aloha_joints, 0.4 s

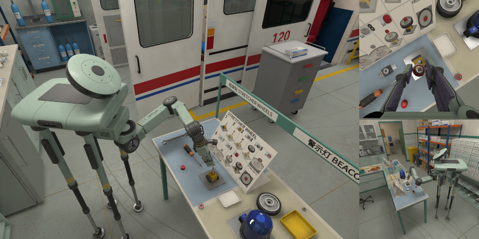R joints -59 100 70 122 93 93 -68, 706 -16 166, 41 3 -91, 7 -100 0, 31. Torso joints 593. Base. Camera 684 -842 1102, -14 77 -62, 99 16 -1
[-1.027, 1.747, 1.214, 2.122, 1.625, 1.625, -1.180, 0.26, 0.593, 0.000, 0.000, 0.000]

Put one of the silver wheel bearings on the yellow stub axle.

[-1.021, 1.740, 1.216, 2.109, 1.628, 1.624, -1.169, 0.23, 0.593, 0.000, 0.000, 0.000]
